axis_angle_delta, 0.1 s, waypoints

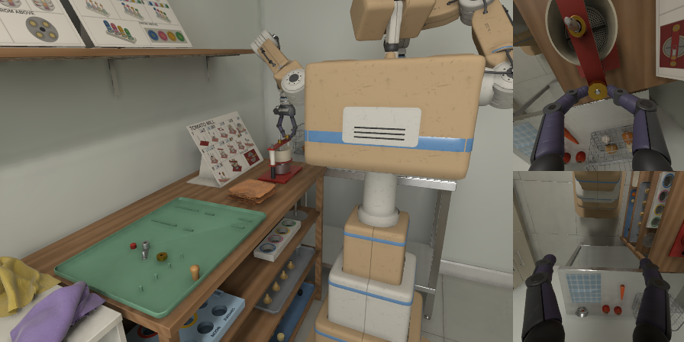R 284 14 329, 0 0 -100, 0 100 0, 126, tips 0 -74 146, 0 74 147. L 388 479 173, 1 0 -100, 24 97 0, 23, tips 0 19 145, 0 -20 146. Base. Camera -999 -112 518, 83 46 -33, 47 -88 -5

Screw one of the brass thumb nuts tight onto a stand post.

right position: -0.1 0.0 0.0; rotation: 0.59 -0.81 0.08 0.1; thumb: 0.0 0.0 0.0; index: 0.0 0.0 0.0
left position: -0.2 0.0 0.0; rotation: 0.02 0.01 -1.00 17.1; gripper: 0.8; thumb: 0.0 -1.5 -0.6; index: 0.0 2.4 -1.0
base: 0.1 0.0 0.0
